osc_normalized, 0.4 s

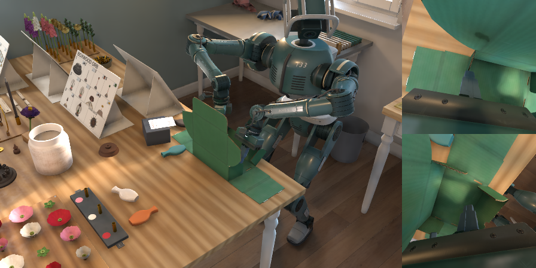R 442 -91 122, 3 6 -100, -82 -57 -6, 0. L 512 84 85, 41 -5 -91, -8 -100 1, 0. Base. Camera 1521 891 1109, -57 -59 -57, -72 70 0

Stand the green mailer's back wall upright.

[-0.095, -0.173, 0.023, -0.068, 0.046, -0.435, 1.00, 0.000, 0.000, 0.000, 0.000, 0.000, 0.000, 1.00, 0.000, 0.000, 0.000]
